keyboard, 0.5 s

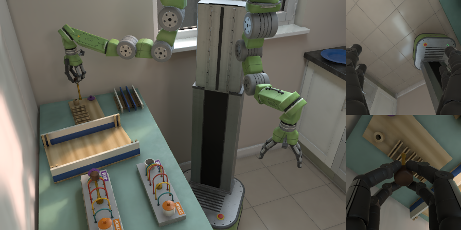R -527 764 1525, -1 100 0, 91 1 -41, 5, tips 19 -10 145, 18 11 146, -18 11 146, -18 -10 146. L 422 847 970, 0 100 0, -93 0 36, 126, tips 18 74 147, 18 -74 147, -18 -74 147, -18 74 147. Base. Camera 974, -1 55 84, 100 1 0

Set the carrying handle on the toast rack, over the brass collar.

R> d38 r12 s99 q20 x5
